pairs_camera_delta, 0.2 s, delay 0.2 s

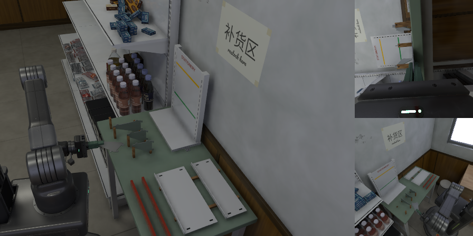R -370 126 1532, 96 -12 23, -5 79 62, 2. Base. Camera 1884, 6 -79 -62

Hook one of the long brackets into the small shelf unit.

position x=-1 y=-11 z=-9 rotation rx=+0.0 ry=+0.0 rz=+0.0 grip=-2
